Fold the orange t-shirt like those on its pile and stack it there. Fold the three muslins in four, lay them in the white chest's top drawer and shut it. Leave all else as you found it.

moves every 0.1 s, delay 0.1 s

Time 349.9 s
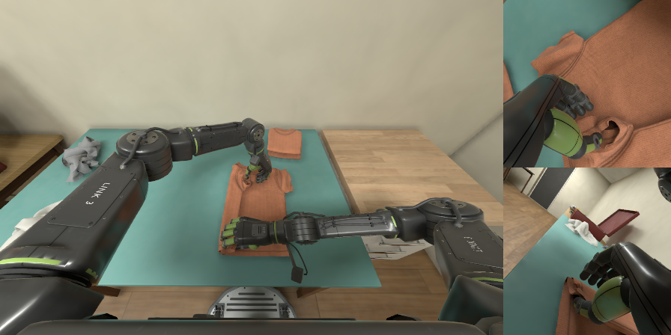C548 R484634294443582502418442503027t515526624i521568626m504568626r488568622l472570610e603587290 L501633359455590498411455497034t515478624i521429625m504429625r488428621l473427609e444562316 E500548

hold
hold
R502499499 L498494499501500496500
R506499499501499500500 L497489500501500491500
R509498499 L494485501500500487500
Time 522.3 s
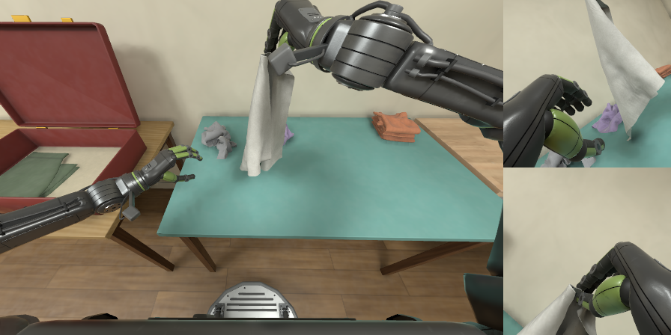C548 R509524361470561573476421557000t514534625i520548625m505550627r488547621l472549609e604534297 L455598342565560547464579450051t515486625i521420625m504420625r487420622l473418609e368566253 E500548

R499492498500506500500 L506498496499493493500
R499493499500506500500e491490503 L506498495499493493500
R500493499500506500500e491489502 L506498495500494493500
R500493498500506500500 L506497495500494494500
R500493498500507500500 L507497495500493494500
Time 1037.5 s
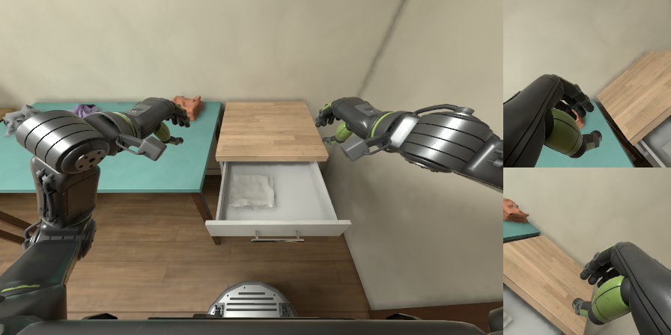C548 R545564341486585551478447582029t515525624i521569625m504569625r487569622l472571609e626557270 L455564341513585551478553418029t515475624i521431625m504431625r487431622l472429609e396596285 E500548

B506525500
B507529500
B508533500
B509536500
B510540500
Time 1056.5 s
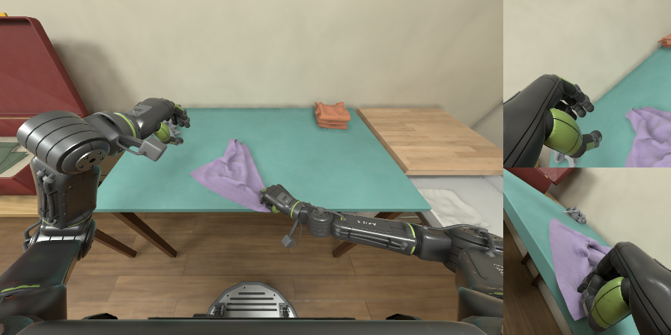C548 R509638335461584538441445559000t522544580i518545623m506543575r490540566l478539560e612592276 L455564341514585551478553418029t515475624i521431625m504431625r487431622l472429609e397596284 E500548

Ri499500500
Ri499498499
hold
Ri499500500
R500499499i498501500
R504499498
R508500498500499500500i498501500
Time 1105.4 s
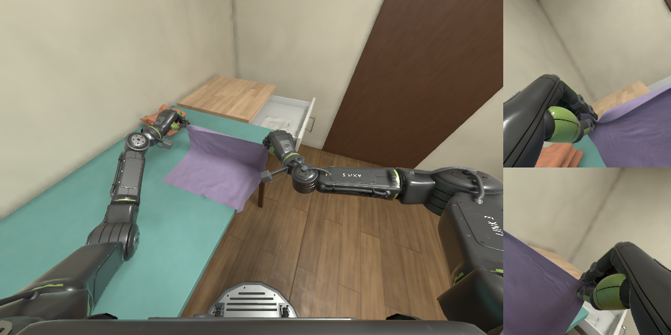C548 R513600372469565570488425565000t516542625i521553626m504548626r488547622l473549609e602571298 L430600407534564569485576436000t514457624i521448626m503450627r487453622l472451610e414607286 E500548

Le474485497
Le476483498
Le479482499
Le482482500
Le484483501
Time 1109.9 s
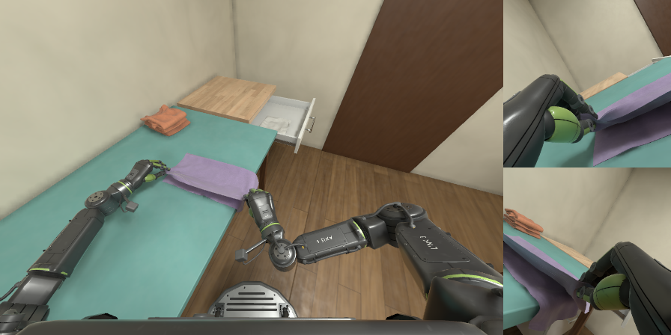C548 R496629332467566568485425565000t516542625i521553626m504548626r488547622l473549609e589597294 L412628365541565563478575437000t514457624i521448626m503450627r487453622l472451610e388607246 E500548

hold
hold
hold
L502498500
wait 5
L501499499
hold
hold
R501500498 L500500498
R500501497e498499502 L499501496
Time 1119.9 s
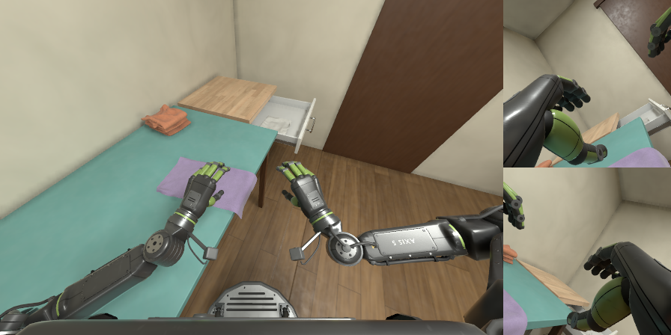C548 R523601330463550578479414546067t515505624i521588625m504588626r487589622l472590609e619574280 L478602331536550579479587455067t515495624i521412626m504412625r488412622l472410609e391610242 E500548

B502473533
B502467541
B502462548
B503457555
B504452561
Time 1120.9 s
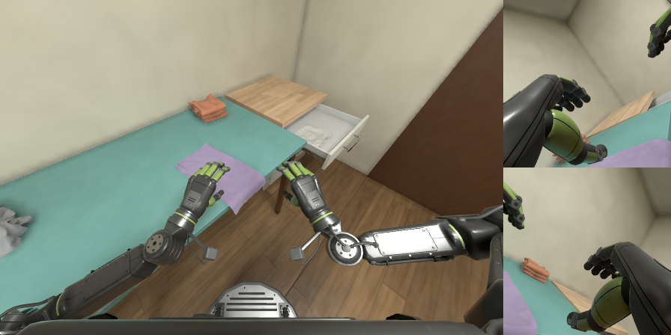C548 R523601331463550578479413545067t515505624i521588625m504588626r487589622l472590609e620574284 L478601331536550579479587455067t515495624i521412626m504412625r488412622l472410609e393610240 E500548

B506437580
B506437581
B506438580
B506438579
B506440577
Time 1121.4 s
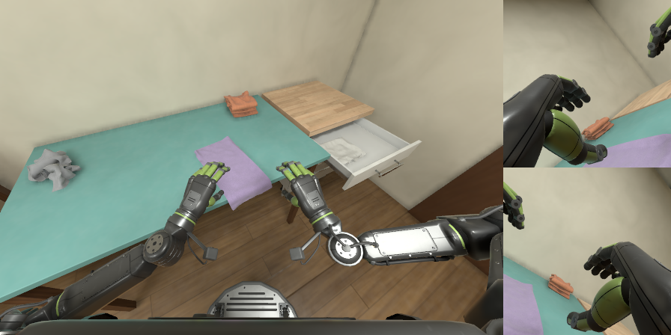C548 R523601331463550578479413545067t515505624i521588625m504588626r487589622l472590609e618574280 L478601331536550579479587455067t515495624i521412626m504412625r488412622l472410609e390611243 E500548

B505444572
B504447568
B504451563
B503456556
B503461550
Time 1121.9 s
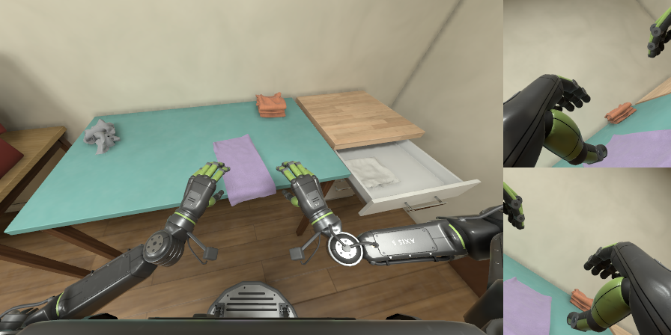C548 R523601330463550578479413545067t515505624i521588625m504588626r487589622l472590609e619574283 L477601331536550579479587455067t515495624i521412626m504412625r488412622l472410609e392611240 E500548

B502466543
B501472536
B501479527
B501485518
B500491510
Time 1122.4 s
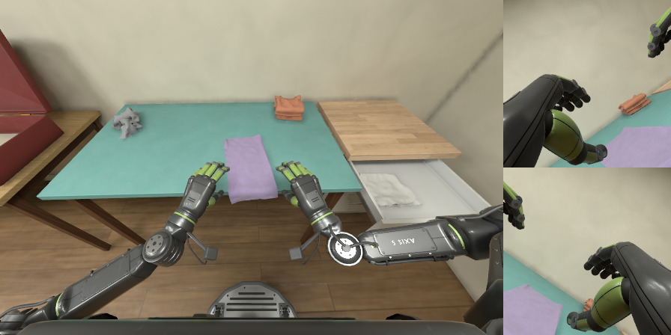C548 R523601330463550578479413546067t515505624i521588625m504588626r487589622l472590609e617574280 L477601331536550579479587455067t515495624i521412626m504412625r488412622l472410609e389610242 E500548

hold
hold
hold
hold
hold
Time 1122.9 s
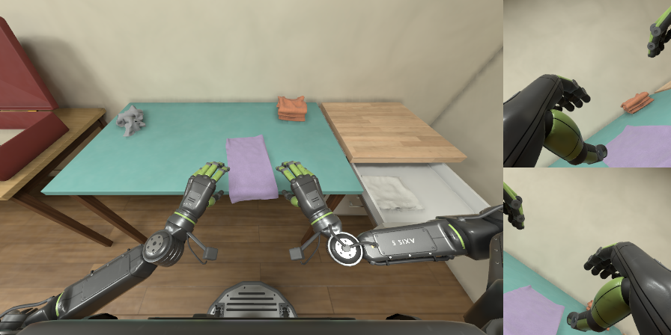C548 R523601330463550578479413546067t515505624i521588625m504588626r487589622l472590609e619574280 L478602331536550579479587455067t515495624i521412626m504412625r488412622l472410609e390610242 E500548

R501501500 L501501500
R500506500e500507500 L500506500e500506500
R499513499e500514500 L499513499e499514500
R499519499e500520500 L499520499e500520499
R500524499e499523500 L500524499e501522497
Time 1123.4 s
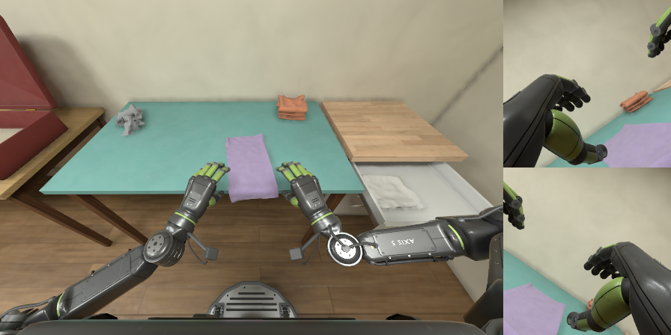C548 R523602330463550578479414546067t515505624i521588625m504588626r487589622l472590609e618574280 L478602331536550579479587455067t515495624i521412626m504412625r488412622l472410609e390611242 E500548

R500524500e499522500 L500524499e501522498
R500522500e500522500 L500522500e501521499
R500519500e500520500 L500519500e500520500
R500518499e500519500 L500518500e500520501
R500518499e500519500 L500518500e499520501
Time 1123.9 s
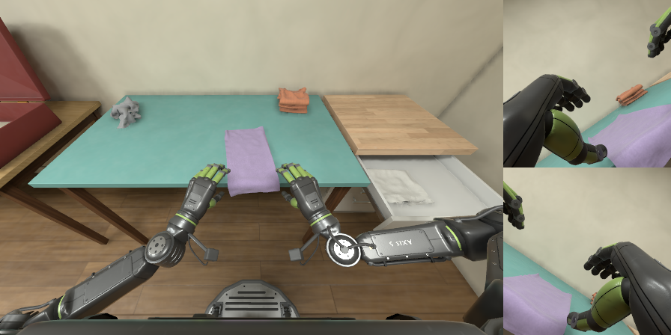C548 R523603331463550578479413545067t515505624i521588625m504588626r487589622l472590609e618575280 L478604331536550579479587455067t515495624i521412626m504412625r488412622l472410609e390611241 E500548

R500518500e500520500 L500518500e499519501
R500519500e500520500 L500519500e500520500
R500516500e501519500 L499517500e499519501
R500510500e501514500 L499510500e498515504
hold
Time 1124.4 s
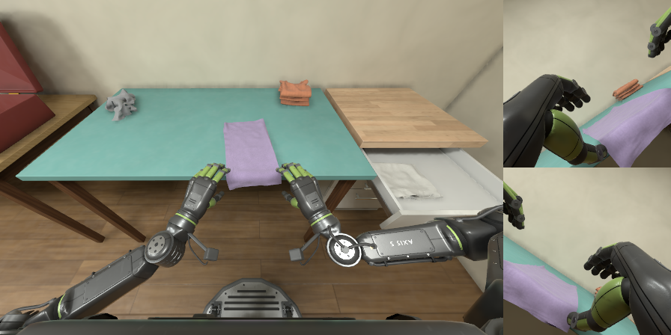C548 R523602330463550578479413546067t515505624i521588625m504588626r487589622l472590609e618575280 L478603331536550579479587455067t515495624i521412626m504412625r488412622l472410609e390611242 E500548

hold
L500500500
hold
hold
R500504500503500501500 L501502500504500498500
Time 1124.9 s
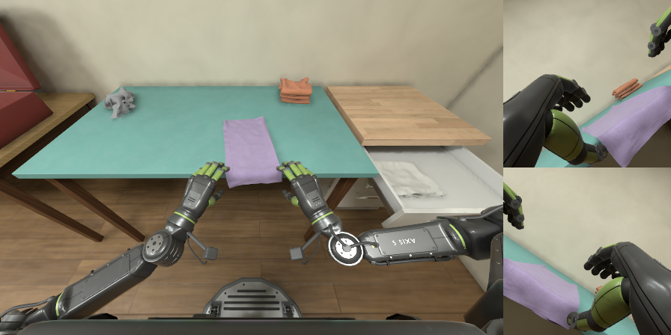C548 R523601330463550578479413545067t515505624i521588625m504588626r487589622l472590609e618574280 L478601331536550579479587455067t515495624i521412626m504412625r488412622l472410609e390610242 E500548

R500509500507500503500 L502506499507500496500
R499512499509499504500 L503509499508500496500e528522468
R500512499509499504500 L502510500509499496500e531521468
R500513500509499505500 L502513500509499496500e523514480
R499514501511499506500 L503515500511499495500e508505499
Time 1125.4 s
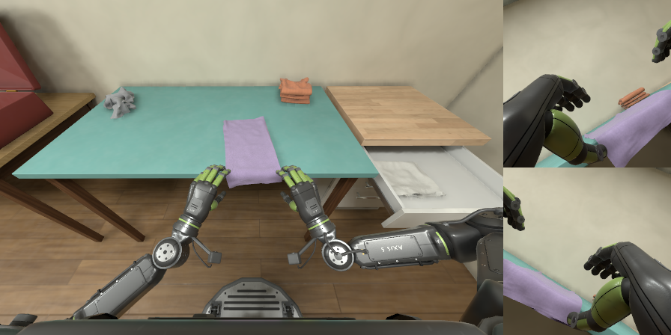C548 R523606331460538583483408534067t515505624i521588625m504588626r487589622l472590609e616579280 L478604331538538584484593465067t515495624i521412625m504412625r488412622l472410609e400619231 E500548

R499515501513500506500 L504515500513499494500e497500515
R499515501514500506500 L505514500514500494500e497500522
R499514501514500507500 L506515500515501494500e504503522
R500512502513500507500 L507515501515501493500e511507521
R500511505514500507500 L507516503515500493500
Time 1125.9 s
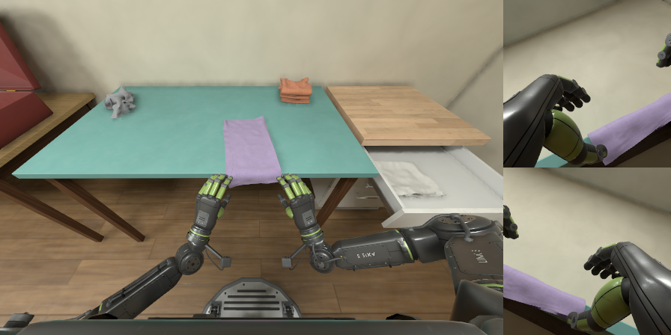C548 R523613331456512589495401510067t515505624i521588625m504588626r487589622l472590609e608590283 L481612331539512591495599489067t515495624i521412626m504412625r488412622l472410609e402620237 E500548

R499511510515500507500 L507518510515500493500
R498509515514500507500 L507517516514500494500
R498505518509500504500 L505510518509500496500
R498502519504500502500 L501505519504500498500
R498500520 L499501521
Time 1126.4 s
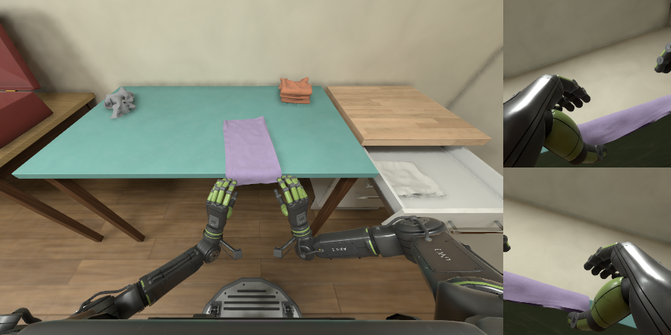C548 R522617337456484588507401486067t515505624i521588625m504588626r487589622l472590609e596600286 L484619337540484590507599515067t515495624i521412625m504412625r488412622l472410609e415626250 E500548

R499498520 L498500521
R499498517 L498500517
R499498511 L498499512500500500500
R499498505
R500499501 L500499501
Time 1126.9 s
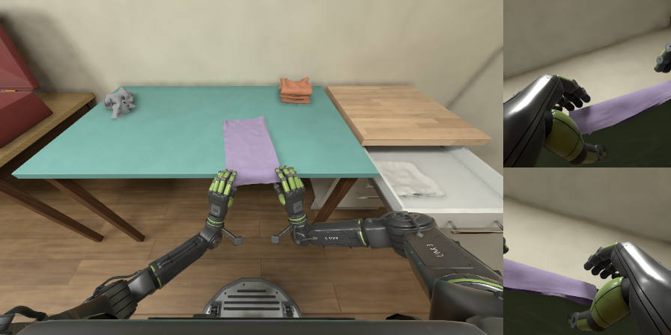C548 R521616347456483588508401485067t515505624i521588625m504588626r487589622l472590609e593600289 L484620347540482590507598516067t515495624i521412626m504412625r488412622l472410609e418625257 E500548

hold
hold
hold
R499498499501500500500 L500497499
R499497499 L500494499
R500496500 L499493499
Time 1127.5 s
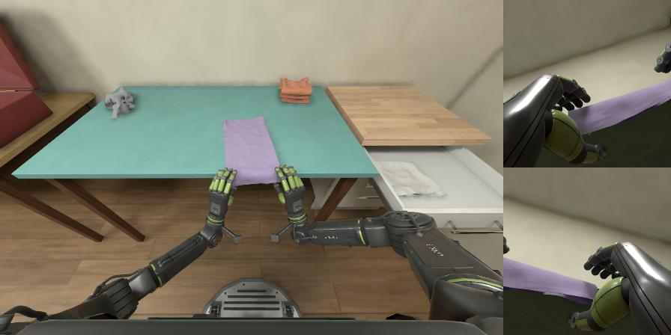C548 R521616347456483588508402484067t515505624i521588625m504588626r487589622l472590609e593600289 L484619347540483590507598516067t515495624i521412626m504412625r488412622l472410609e418625257 E500548

R500496500 L499494499500500501500
R500496499 L500494499
R500496499 L500494499
R500496499 L499493499
R500495499 L499493499
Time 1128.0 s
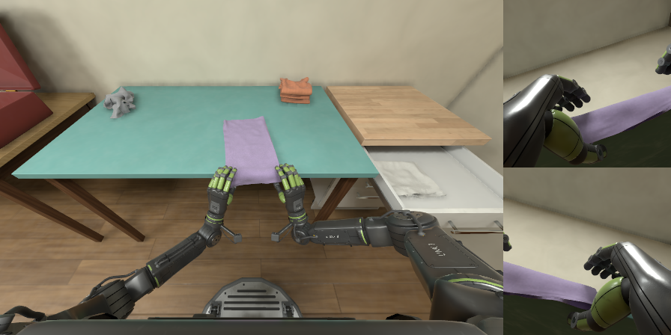C548 R521615347456482588508402484067t515505624i521588625m504588626r487589622l472590609e594599289 L484616347540483590506599516067t515495624i521412626m504412625r488412622l472410609e417625257 E500548

R500495498 L500494498
R500496498 L500493498
R500496498e500497503 L500493498
R500497497 L500495497
R500497495 L500497495
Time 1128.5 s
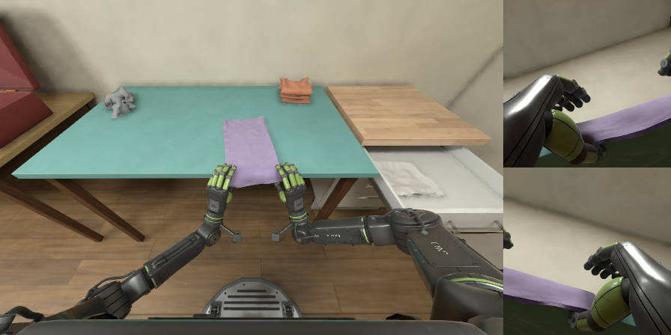C548 R522612347456482588508402484067t515505624i521588625m504588626r487589622l472590609e595597290 L484613346540483590507599516067t515495624i521412625m504412625r488412622l472410609e415625256 E500548

R500498494 L500497494
R500498494 L500497494
R500498495 L500498494e497498499
R500497495t500501500 L501498494e497498499
R501497496 L501497494
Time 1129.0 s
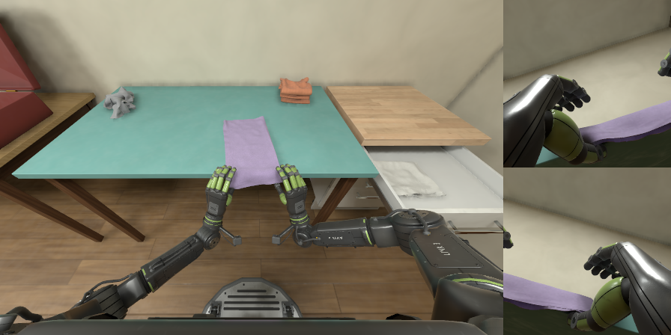C548 R522612344456482588508402484068t515505624i521588625m504588626r487589622l472590609e596597289 L484612343540483590506599516067t515495624i521412626m504412625r488412622l472410609e414625254 E500548

R501498496 L500497494
R500496497 L500496496
R499494499 L500495498
R499493500 L500495498
R500493499 L499495498
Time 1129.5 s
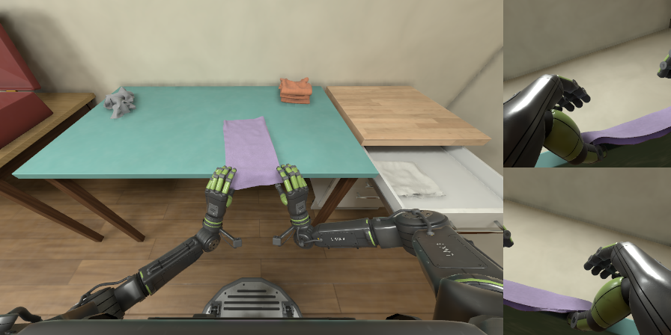C548 R522610343456483588508402484067t515506624i521588625m504588626r487589622l472590609e597596289 L484610341540483590506599516067t515495624i521412625m504412625r488412622l472410609e413624253 E500548

R500493499 L499494499
R500493500 L500494499
R500494500 L500495499
hold
L500498500
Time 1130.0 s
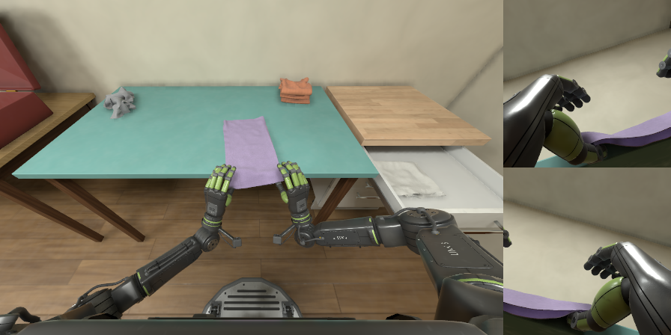C548 R522607343456482588508402484067t515506624i521588625m504588626r487589622l472590609e599595289 L484608341540483590506599516067t515495624i521412626m504412625r488412622l472410609e412624252 E500548

hold
hold
L500499499
hold
hold
R499499500
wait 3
R500500500t500505500i500495500m500495500r500495500l500496500 Lt500494500i500505500m500505500r500505500l500506500
R500501500 L500500499
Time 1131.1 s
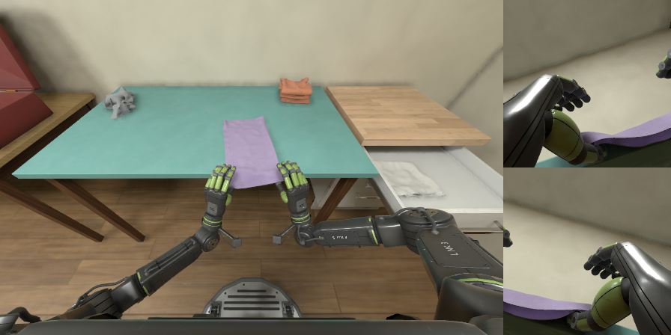C548 R522607343456482588508402484067t515506624i521588625m504588626r487588622l472590609e598595289 L484608341540483590506599516067t515495624i521412626m504412625r488412622l472410609e412624252 E500548

R500501500t500505500m500495500r500495500l500496500 L500501499t500494500m500505500l500505500
R500501500t500505500i500495500m500495500r500495500l500495500 Lt500495500i500505500m500505500r500505500l500505500
R500501500t500504500i500495500m500495500r500495500l500494500 L500501500t500496500i500505500m500505500r500505500l500506500
Rt500504500i500495500m500494500r500495500 L500501500t500496500i500505500m500505500r500505500
R500501500t500504500i500495500m500494500r500495500l500495500 Lt500496500i500505500m500505500r500505500l500505500
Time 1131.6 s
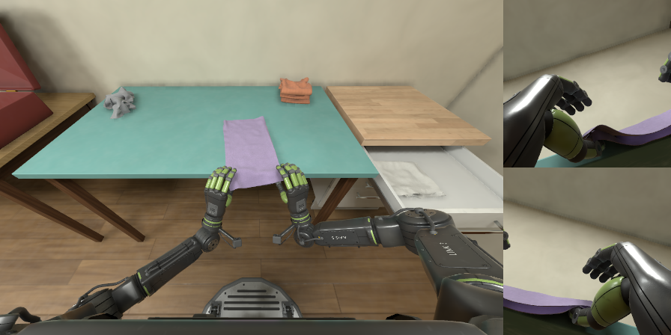C548 R522608343456482588508402484051t515513624i521579625m504579626r487580622l473581609e598595289 L484609341540483590506599516050t515486624i521421626m504421625r488420622l472421609e412624252 E500548

Rt500504500i500495500m500494500r500495500l500495500 L500500499t500496500i500505500m500505500r500505500l500506500
R500501500t500504500i500495500m500494500r500495500l500495500 L500501499t500496500i500505500m500505500r500505500l500506500
Rt500504500i500495500m500494500r500495500l500495500 Lt500496500i500505500m500505500r500505500l500505500
R500500500500501500500t500504500i500495500m500494500r500495500l500495500 L499501500t500496500i500506500m500505500r500506500l500505500
R500501501t500504500i500495500m500494500r500495500l500495500 L499501500t500496500i500506500m500505500r500506500l500505500
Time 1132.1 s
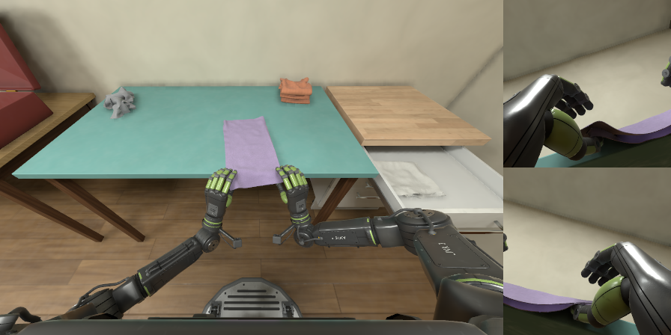C548 R522609343456482588508402484037t515519624i521572625m504570626r487573622l472574609e598596289 L484609341540483590506599516037t515481624i521428626m504428625r488427622l472428609e412624252 E500548

Rt500504500i500495500m500494500r500495500l500495500 L500501499t500496500i500506500m500505500r500506500l500505500
R499500500t500504500i500495500m500494499r500495500l500495500 L500500499500500499500t500496500i500506500m500505500r500506500l500505500
R499501501t500505500i500495500m500494499r500495500l500495500 L500500499t500496500i500506500m500505500r500506500l501505500
R500501501t500505500i500494500m500494500r500495500l500495500 L500501500t500495500i500506500m500505500r500506500l501505500
Rt499504500i500494500m500495500r500495500l500495500 Lt500495500i500506500m500506500r500506500l500505500
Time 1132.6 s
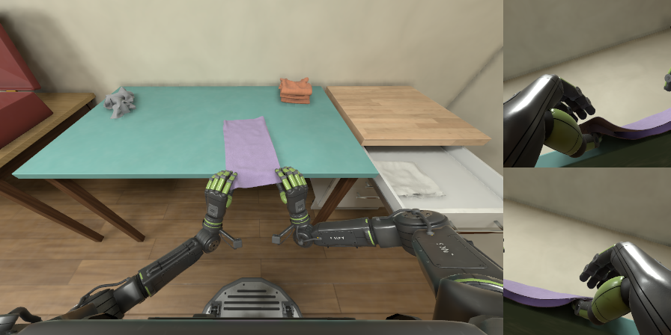C548 R522610344457483589508402484024t516524624i521565626m504562625r487566622l472567609e597596289 L484610341540483590507598516025t515476624i521437626m504435626r488436622l472435609e413625252 E500548

R500500501t499505500i500494500m500495500r500495500l500495500 L500500500t500495500i500506500m500506500r500506500l500505500
R500501501t499505500i500494500m500495500r500495500l500495500 L499501499t500495500i500506500m500506500r500506500l500505500
R500501501t499505500i500494500m500495500r500495500l500495500 Lt500495500i500506500m500506500r500506500l500505500
R500501501t499505500i500494500m500495500r500495500l500495500 L500501499t500495500i500506500m500506500r500506500l500505500
Rt499505500i500494500m500494500r500495500l500495500 L500501500t500495500i500507499m500506500r500506499l500505500
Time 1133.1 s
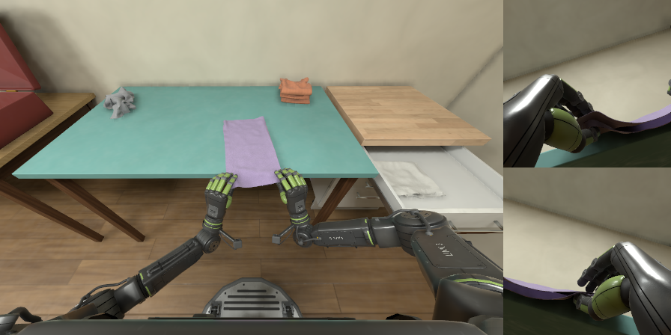C548 R522611344457483589508402484008t516532624i521555626m504553625r487557622l472558609e597597289 L484611341540483590507598516007t515468624i521446626m504445626r488446622l472444609e413625252 E500548

Rt499505500i500494499m500495500r500495500l500495500 Lt500495500i500507498m500506499r500506499l500505500
Rt499505500i500494499m500495500r500495500l501495500 Lt500495500m500506500l500505500
Rt499506500r500495500l501495500 Lt500494500
Rt499507500i500496499r500495500l501496500 Lt500492499
Rt499505498 Lt500494499i500501500m500502499
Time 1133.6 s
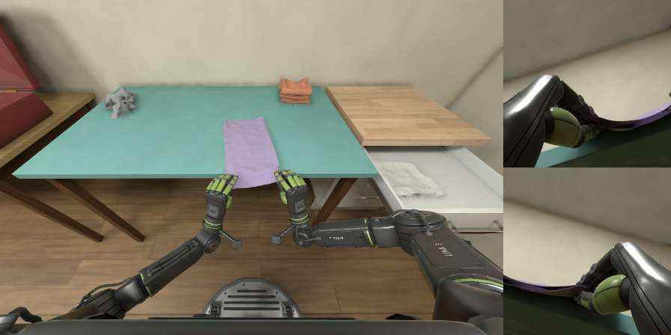C548 R522611344457482589508402484000t516536626i521550625m503548627r487550622l473551609e596597289 L484611341540483590507598516000t515465626i521451625m504452626r488453621l472451609e413625252 E500548

R499500501t500512496i499493498m501496498 Lt500487496i499506498m500504498
Rt500518493i499489496m501494497 Lt501481493i498510496m501506496
Rt501522492i499488495m501494496 Lt502478491i498512495m501506496
hold
Lt502479492
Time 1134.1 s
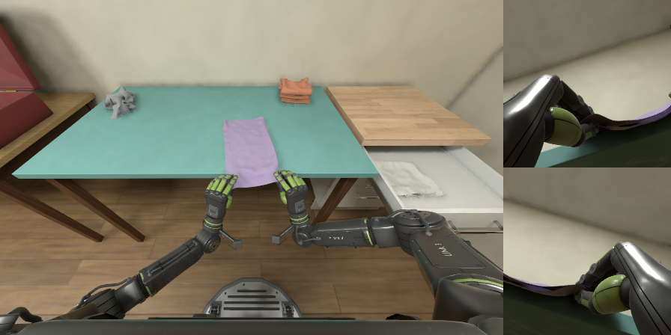C548 R522611344457482589508402484000t516537625i523549625m504547626r487547622l473549609e596597289 L484611341540483590507598516000t515463625i520450626m504452626r488453621l472451609e413625252 E500548

hold
Rt500514495i496491496m500497498
Rt499509497i497493497m500498499
L500499499e505504493
Le514509484
Le520511479
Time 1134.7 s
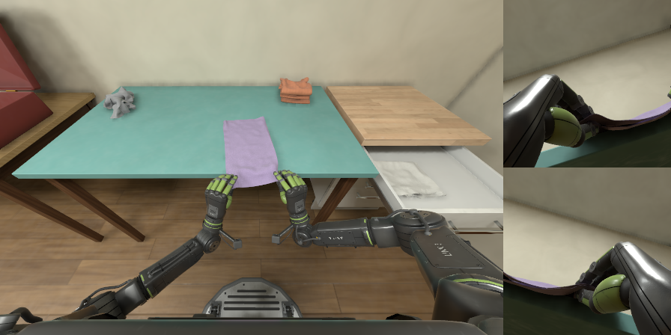C548 R522611344457482589508402484000t516539625i522551626m504546625r487547622l473549609e596597289 L484611341540483590507598516000t515463625i520450626m504452626r488453621l472451609e414625251 E500548

Le522510480
Le523509481
Le525507482
Le526506484
Le526505485
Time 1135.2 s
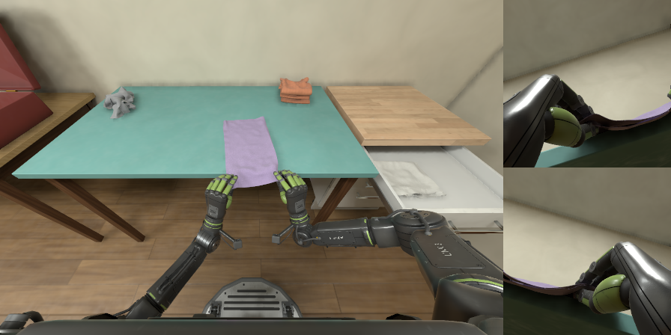C548 R522611344457482589508402484000t516539625i522551626m504546625r487547622l473549609e596597289 L484611341539482590507598516000t515463625i520450626m504452626r488453621l472451609e426630240 E500548

R500499499 L500499500e525504487
R500493499497500499500 L500494500497500501500e514502488
R500487499493499497500 L500487500493500503500e500500487
R499479499489499494500 L499479500490500505500e493498486
R500473500487500493500t500510497i498491497 L499473500487500506500
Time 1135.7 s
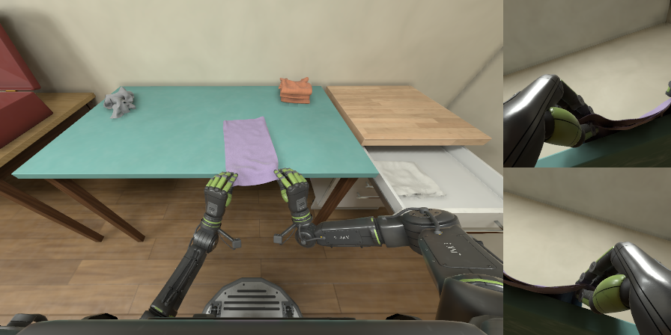C548 R522608344456491589505400492000t516539625i522551626m504546625r487547622l473549609e599594289 L484608341540491591504600509000t515463625i520450626m504452626r488453621l472451609e435632233 E500548

R500469502486500493500t500512496i498490496m501497499e525468496 L499469501485500507500
R499466504485500492500t501514495i498489496e523466496 L499467505484500507500
R499464507484500492500t500509497i498492497m501498499e522464495 L499465510484500507500
R499462510485500493500m500498499 L499464513485500507500
R498461511486499493500t500511497i498491497 L498464514485499506500
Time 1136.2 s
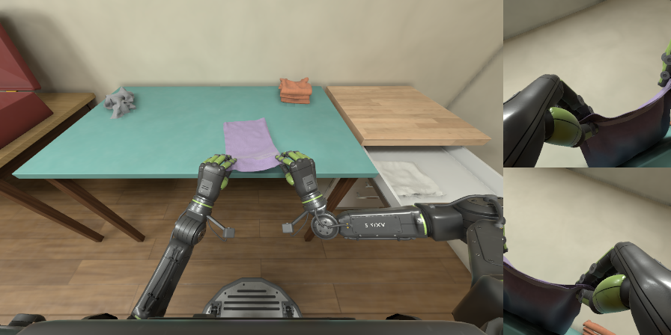C548 R522593346457519588491402517000t516538625i522550626m504546625r487547622l473549609e612577286 L484593343540519590492598483000t515463625i520450626m504452626r488453621l472451609e431631232 E500548

R498462511486499493500t501513495i499491496m500497498 L498464514486499506500e502499545
R499463510487500494500t501512496i499491497 L499464512487500506500e493493555
R499463509488500494500t501513495i498490496 L498465511487500505500e491487560
R499463508489500494500t500511497i498491497 L497465511488499505500e496482561
R499463507489500495500t500513496i498490496 L498464510489500505500e494475563
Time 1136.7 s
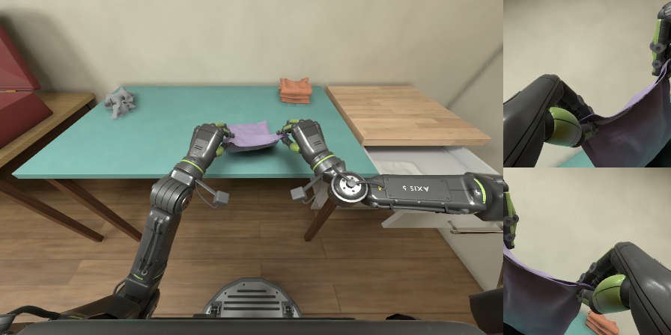C548 R521571352461548578478412543000t516539625i522551626m504547625r487547622l473549609e618558285 L484573350536548580481588456000t515463625i520450626m504452626r488453621l472451609e430629258 E500548

R500464506490500495500t500511497 L498464509490500504500e490467562
R499463505491500495500t500510497i498491497m501497499 L498463507490500504500e495463558
R499463503491501496500t500509497 L498463504491500504500e503462551
R500463501492501496500t500510497 L499463501492500504500e507460545
R500463500492500496500t500509497 L500463499493500503500e504457540
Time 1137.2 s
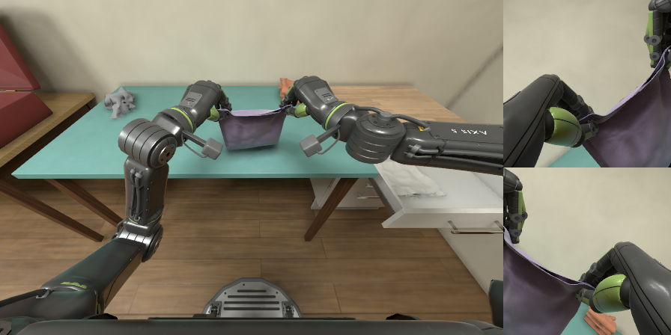C548 R521552354466564569471424558000t516539625i521551626m504547626r487547622l473549609e617538283 L483554354531564570474576441000t515463625i520450626m504452626r488453621l472451609e428611290 E500548

R500462499493500497500t500510496 L500462499493500503500e496451537
R499463498493500497500t500512496i499490496 L499463499493499503500e497450532
R499463499494500497500t500509497i499491497 L499463499494499503500e502453526
R499463498494500497500t500510497 L499463498495500502500e498452520
R500465496494500497500 L499464496495500502500e496452516
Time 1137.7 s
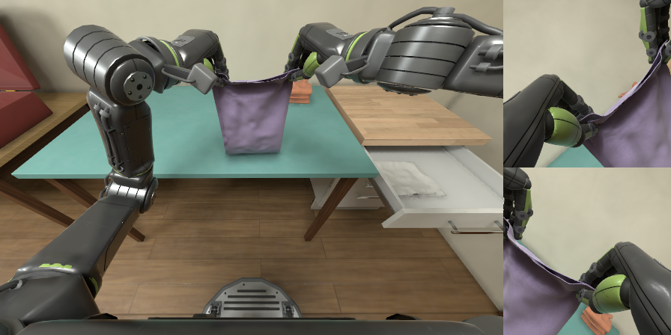C548 R521532354470574560467433567000t516539625i522551626m505547626r487547622l473549609e614520278 L483534353526575561470567432000t515463625i520450626m504452626r488453621l472451609e429585308 E500548

R500465492495500497500 L499465492495500502500e497453512
R500467488496501498500 L500467488495500502500e494454508
R500473487497500499500 L500473487497500501500e490460503
R500482489497500499500 L500482490498500501500e489471500
R500490494 L500490495
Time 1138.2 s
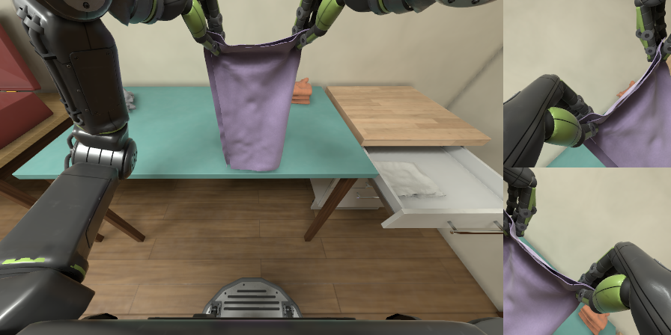C548 R522517349473580553464440572000t516539625i522551626m505547626r487547622l473549609e611510273 L483519348524580555468560426000t515463625i520450626m504452626r488453621l472451609e425561314 E500548

hold
L499499499
hold
hold
hold
